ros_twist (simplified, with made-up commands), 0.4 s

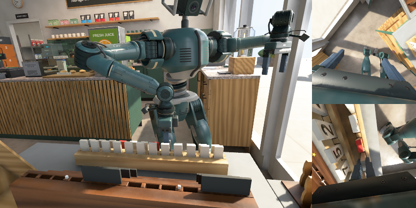R 321 -278 65, 0 0 -100, -83 56 0, 11. L 374 238 306, 0 0 -100, 0 -100 0, 110. Base. Camera 839 -545 414, -87 38 -30, 42 91 -5

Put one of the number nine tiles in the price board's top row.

right_twist: {linear: {x: 0.069, y: -0.049, z: 0.191}, angular: {x: 0.00, y: 0.00, z: 0.00}}
right_gripper: {position: 0.000}
left_twist: {linear: {x: 0.000, y: 0.000, z: 0.000}, angular: {x: 0.00, y: 0.00, z: 0.00}}
left_gripper: {position: 0.110}
cmd_vel: {linear: {x: 0.000, y: 0.000}, angular: {z: 0.000}}
